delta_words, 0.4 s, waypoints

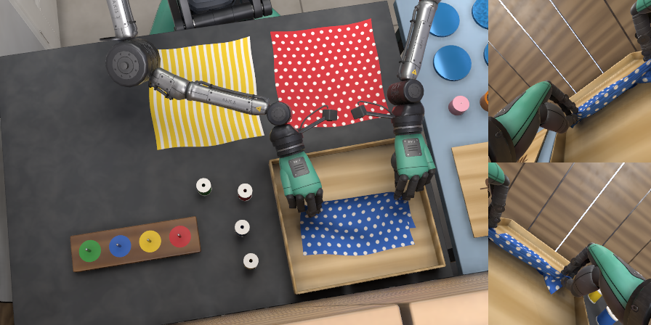R 156 1263 206, 19 79 -58, 23 -61 -76, 0, tips 16 31 124, 24 45 124, 6 43 124, -10 43 56, -22 42 51. L 347 1267 240, 6 79 -60, -7 61 79, 0, tips 15 -34 124, 24 -45 124, 6 -43 124, -10 -43 56, -22 -41 51. Base. Camera 1327, 1 97 24, 100 -1 0

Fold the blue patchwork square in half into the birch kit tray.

R left 8 down 35 away 39 tipaway 3 tipleft 1t500506499i500509501m501511501r500499503l501498505 L left 5 down 35 away 39 tipaway 3t500496499i500492501m501489501r500501504l501502506 B500500500
